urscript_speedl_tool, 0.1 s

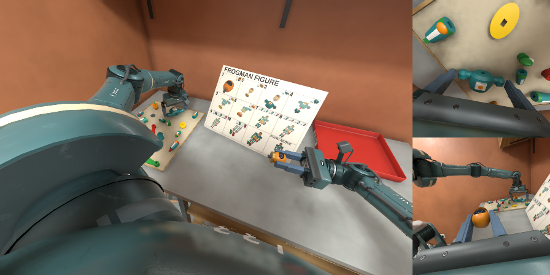R 215 371 295, -96 -8 26, 26 -1 97, 35. L -166 493 717, -15 96 22, -84 -1 -54, 110. Base. Head 47 44. Camera 527, 0 69 72, 100 0 0

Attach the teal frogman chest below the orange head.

speedl(in_tool([0.000, 0.000, 0.000, 0.00, 0.00, 0.00]), a=5) # right
rq_move(255) # right
speedl(in_tool([0.002, 0.001, 0.010, 0.00, 0.00, 0.00]), a=5) # left
rq_move(0) # left
set_base([0.000, 0.000, 0.00])
set_head([0.00, 0.00])
